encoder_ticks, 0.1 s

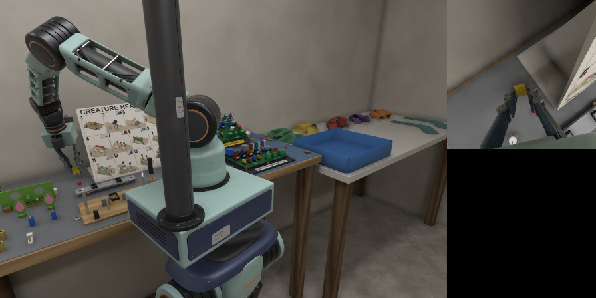R joints -41 56 -38 79 20 43 36, 660 126 52, 25 -22 -94, -50 -87 7, 24. Torso joints 394. Base. Camera -460 376 448, 69 -65 -33, -69 -72 -3
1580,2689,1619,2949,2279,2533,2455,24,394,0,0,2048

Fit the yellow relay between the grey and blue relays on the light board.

1521,2624,1584,3002,2263,2568,2502,0,394,0,0,2048
